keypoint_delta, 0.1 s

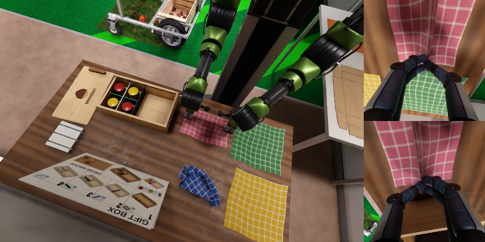R 92 757 380, -3 100 -7, -33 -8 -94, 0, tips 0 -7 145, 12 5 147, -12 5 146. L 285 755 309, -3 100 -7, 34 8 94, 0, tips 0 7 146, 12 -4 148, -12 -5 147. Base. Camera 813, 6 91 41, 100 -7 0

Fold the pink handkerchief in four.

R504479509491499477491495478t500515492i500488494m500488494 L504479509491499477491495478t500482491i500515493m500513493 B500500500
